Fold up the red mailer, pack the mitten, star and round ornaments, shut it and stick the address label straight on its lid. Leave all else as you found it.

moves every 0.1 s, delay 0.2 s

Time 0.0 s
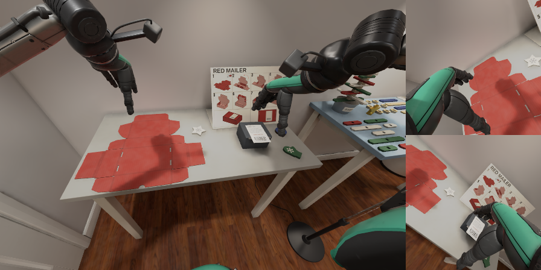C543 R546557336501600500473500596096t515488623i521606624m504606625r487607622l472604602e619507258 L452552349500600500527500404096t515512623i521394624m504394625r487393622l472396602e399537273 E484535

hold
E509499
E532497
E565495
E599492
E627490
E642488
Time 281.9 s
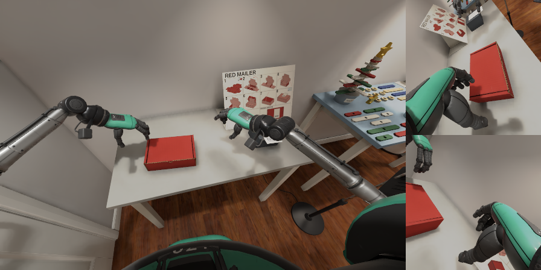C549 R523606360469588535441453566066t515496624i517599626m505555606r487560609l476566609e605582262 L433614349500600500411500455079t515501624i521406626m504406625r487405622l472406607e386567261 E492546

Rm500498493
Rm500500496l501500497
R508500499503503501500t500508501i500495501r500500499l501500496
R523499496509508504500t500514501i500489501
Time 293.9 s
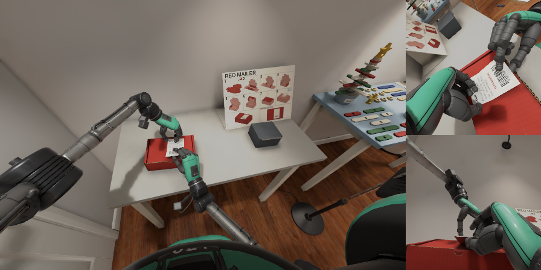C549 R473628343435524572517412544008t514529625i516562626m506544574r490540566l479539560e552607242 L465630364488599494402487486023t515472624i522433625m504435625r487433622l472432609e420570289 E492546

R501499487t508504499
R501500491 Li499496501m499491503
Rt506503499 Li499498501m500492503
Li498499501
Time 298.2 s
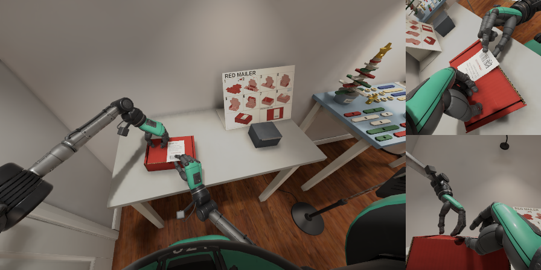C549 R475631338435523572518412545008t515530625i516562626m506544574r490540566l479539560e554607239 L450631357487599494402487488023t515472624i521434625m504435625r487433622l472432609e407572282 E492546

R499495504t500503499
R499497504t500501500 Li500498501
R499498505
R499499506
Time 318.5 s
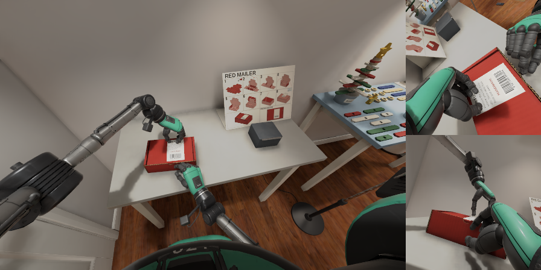C549 R475642331436550558493421561006t515532624i515562626m506543574r490540566l478539559e560606233 L469631363487599496402486487020t515472624i520438624m504436624r487433622l472432609e420572288 E492546

L503506475502500501500i501493501
L502507473502500501500
L503508472502500501500m501496502
L502508472502500502500m501497502
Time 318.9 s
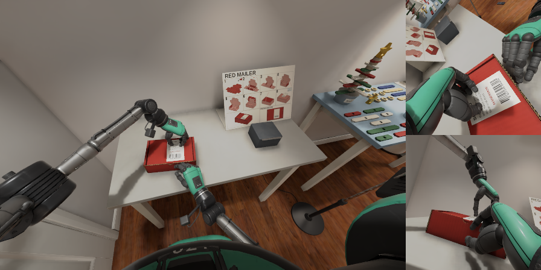C549 R475642331436550558493421561006t515532624i515562626m506543574r490540566l478539559e561606233 L471630357487599500402487486025t515472624i521433626m504431625r487433622l472432609e415575283 E492546

L502508472502501502500m501498502
L502508472502501502500i500497501m500499502
L501509477m500499501
L500508486500500501500i501497501m500499501
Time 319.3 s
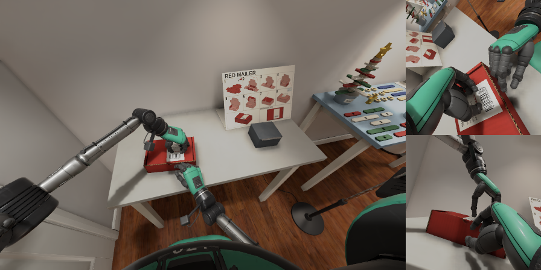C549 R475642331436550558493421561006t515532624i515562626m506543574r490540566l478539559e560606233 L473631348486599506402487485025t515472624i521432625m504431626r487433622l472432609e408578276 E492546

Li501497501m500499500
hold
Lm500499500
Lm500500501
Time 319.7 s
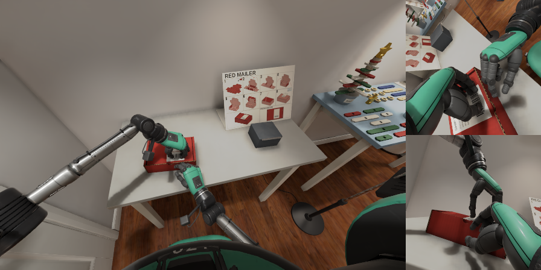C549 R475642331436550558493421561006t515532624i515562626m506543574r490540566l478539559e560606233 L473631343486599508402488485024t515472624i521434625m504432626r487433622l472432609e404580272 E492546

Lm500501500
R500497496t500495500i500505500 L498501497t500506500i502490501m500494500r500494500l500494500
R502491489t500489500i500510500 L498490497t500512500i502482501m500488499r500489500l500488500
R504482482500501500500t500485500i500515500 L490479499499499500500t500516500i502475500m500482499r500488500l500485500
R506472479t500483500i500517500 L476471503499495498500t500517500i500480498m500484499r500486500l501486500
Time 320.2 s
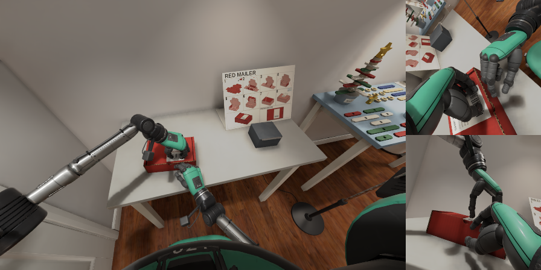C549 R475641330436550558493421561010t515529625i516564626m506543574r490540566l478539559e561606232 L473631342486599507402487485030t515475624i521430626m504429626r487430622l472428609e404579272 E492546

R515467483t500486500i500514500 L464471503498492496500t500514500i499491499m500488500r500486500l501490499
R530468492500500500500 L460472503498491496500i499499500m500494500l501495499
R542471500 L460473503498491496500l500496499
R547473505 L461473504499491496500i499502500l499496499
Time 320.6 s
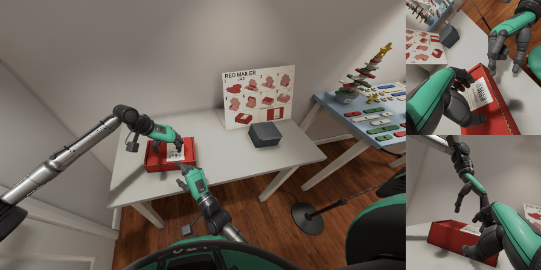C549 R479630322436550558494421561038t515510625i515584626m506543574r490540566l478539559e564603222 L463620343489599505403490478071t515495625i522407625m504410625r487412622l473411609e399576270 E492546

R549475506500500500500 L461473504499491496500
R549476506 L460472504499492495500
R549476506 L459472504498492495500
R548475506 L459473504498491496500
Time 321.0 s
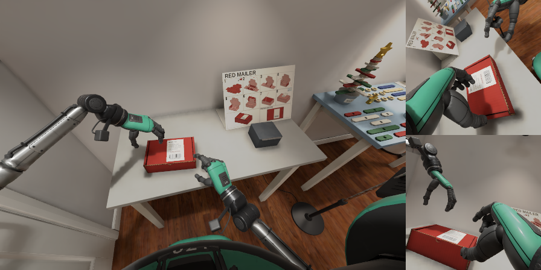C549 R498619323436551558493421561041t515508625i516586626m506543574r490540566l478539559e579597217 L447609344494600502406496466072t515497624i521410625m504409625r487409622l472407608e390571264 E492546

R538480505 L469479503499493497500
R519490503 L484489501
R505498501 L496497500
hold
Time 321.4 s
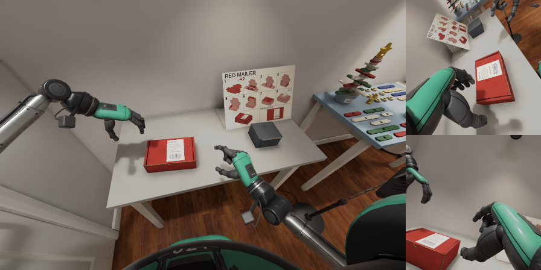C549 R515609325436551558493421561041t515508625i516586626m506543574r490540566l478539559e595587217 L433599345500600501410500457073t515497624i521410625m504409625r487409622l472407608e384566260 E492546

hold
hold
hold
R501500499 L501501500
L501501500500499500500
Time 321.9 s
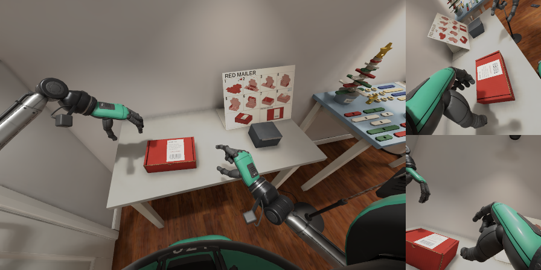C549 R515609325436550558493421561041t515508625i516586626m506543574r490540566l478539559e596587217 L432599345500600500410500457073t515497624i521410625m504409625r487409622l472407608e384565260 E492546

hold
hold
hold
hold
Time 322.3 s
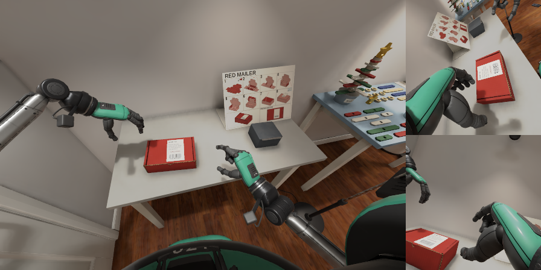C549 R516609325436550558493421561041t515508625i516586626m506543574r490540566l478539559e596587217 L433599345500600500410500456073t515497624i521410625m504409625r487409622l472407608e384565259 E492546

hold
hold
hold
hold
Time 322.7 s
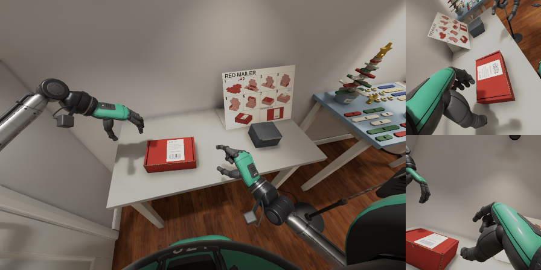C549 R516609325436550558493421561041t515508625i516586626m506543574r490540566l478539559e596587217 L433599345500600500410500456073t515497624i521410625m504409625r487409622l472407608e384565259 E492546

hold
hold
hold
hold
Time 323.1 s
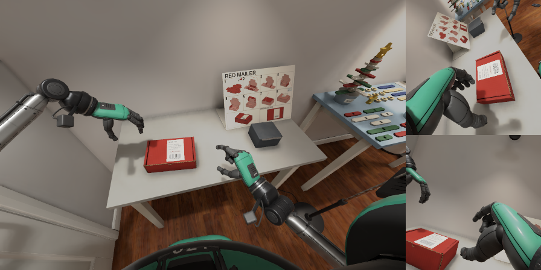C549 R516609325436550558493421561041t515508625i516586626m506543574r490540566l478539559e596587217 L433599345500600500410500456073t515497624i521410625m504409625r487409622l472407608e384565259 E492546

done
